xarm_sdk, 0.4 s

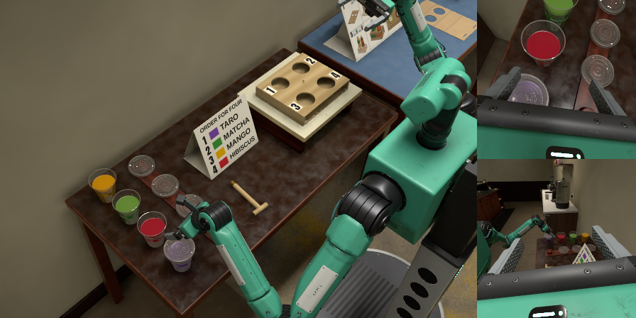R 464 -187 571, 12 99 -7, 98 -11 18, 110. L 513 530 153, 66 10 -74, 15 -99 0, 110. Base. Camera -231 1053 1526, 44 -46 -77, -72 -69 0
right.set_servo_cartesian([464.0, -187.4, 571.0, 111.3, -78.9, 152.1])
right.set_gripper_position(850)
left.set_servo_cartesian([513.3, 529.9, 153.0, 179.9, -42.0, 8.5])
left.set_gripper_position(850)
base.move(0.0, 0.0, 0.0)

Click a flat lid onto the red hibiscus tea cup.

right.set_servo_cartesian([463.9, -187.6, 570.9, 111.1, -78.9, 152.4])
left.set_servo_cartesian([573.4, 454.3, 144.4, 179.9, -41.9, 1.5])
base.move(0.0, 0.1, 0.0)
